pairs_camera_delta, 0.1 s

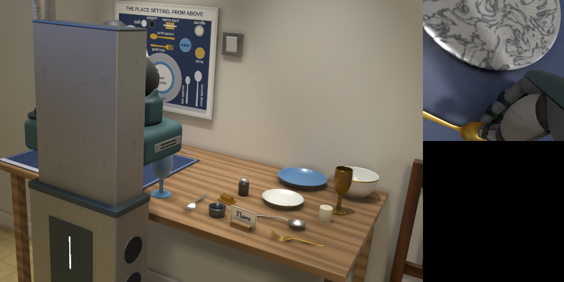R -393 14 1792, 40 68 61, -65 68 -34, 0, tips 15 39 124, 21 52 125, 4 53 125. Base. Camera 583, 6 -95 -29

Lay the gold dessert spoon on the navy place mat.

position x=+0 y=-2 z=-1 grip=+1 thumb thumb_x=+0 thumb_y=-2 thumb_z=+0 index index_x=+0 index_y=+3 index_z=+0 middle middle_x=+0 middle_y=+2 middle_z=+0 | base forward=+0 left=+0 turn_left=+0.0
